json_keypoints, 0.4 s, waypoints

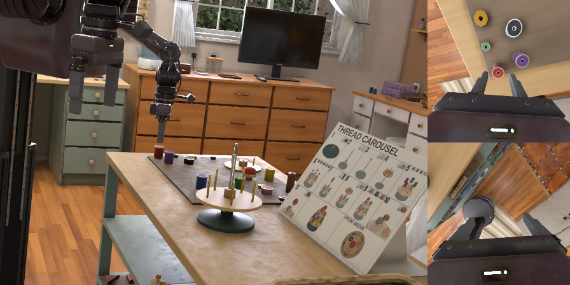R 366 -354 340, -1 0 -100, 0 -100 0, 110. L 126 547 81, 0 0 -100, 37 -93 0, 48. Base. Camera 914 -1335 542, -30 93 -22, 94 33 13
{"right": {"points": [366.5, -353.9, 459.6, 365.8, -289.0, 339.5, 365.8, -419.0, 339.7]}, "left": {"points": [126.1, 547.3, 200.8, 139.2, 515.2, 81.0, 113.7, 578.4, 80.7]}, "base": [0.0, 0.0, 0.000]}

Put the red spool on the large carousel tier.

{"right": {"points": [366.3, -353.9, 459.5, 365.6, -288.8, 339.6, 365.6, -418.8, 339.5]}, "left": {"points": [125.3, 548.2, 166.4, 138.4, 516.2, 46.5, 112.9, 579.4, 46.2]}}
